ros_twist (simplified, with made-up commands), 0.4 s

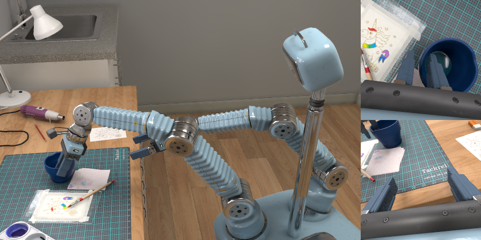R 338 485 57, 36 85 -39, 92 -40 0, 94. L 292 762 68, 0 50 -87, 100 -1 0, 26. Camera -893 825 902, 80 -34 -50, -39 -92 0

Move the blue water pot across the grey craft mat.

right_twist: {linear: {x: 0.000, y: 0.000, z: 0.000}, angular: {x: 0.00, y: 0.00, z: 0.00}}
right_gripper: {position: 0.094}
left_twist: {linear: {x: 0.001, y: 0.000, z: -0.001}, angular: {x: 0.00, y: 0.00, z: 0.00}}
left_gripper: {position: 0.000}
